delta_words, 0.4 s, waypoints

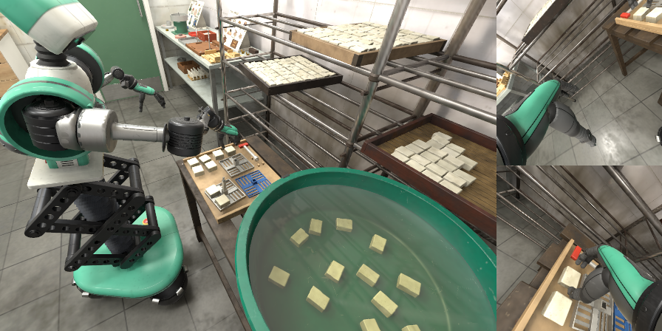R -88 660 915, 0 100 0, 85 0 53, 50, tips 15 14 124, 24 79 125, 7 80 126, -9 40 66, -21 39 59. L -509 577 1129, 0 100 0, -91 0 -42, 96, tips 15 12 123, 21 -106 124, 4 -106 125, -13 -107 122, -28 -104 102. Base. Camera 1390, 0 66 75, 100 0 0

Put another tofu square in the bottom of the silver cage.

R right 2 down 24 away 2 open 1t500500500i500499500m500499500r500500500l500500500 L right 0 B500500500
